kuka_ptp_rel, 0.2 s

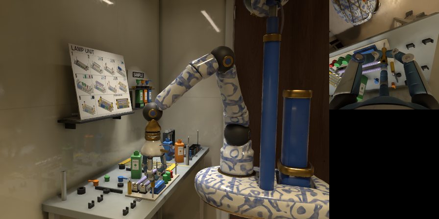R joints -80 23 -44 119 19 47 -15, 345 255 88, 1 -3 -100, 77 64 -1, 9, tips 0 -12 145, 10 6 145, -12 6 146. Torso joints 526. Base. Camera -36 1140 430, 35 -93 -8, -94 -35 0

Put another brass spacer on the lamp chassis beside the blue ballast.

PTP_REL {A1 1.55, A2 1.83, A3 1.67, A4 0.78, A5 1.87, A6 -2.32, A7 -1.50}
GRIP(7.8)
SET_thumb({thumb_x -1.0, thumb_y -0.1, thumb_z -0.4})
SET_middle({middle_x 0.3, middle_y -0.6, middle_z -1.0})
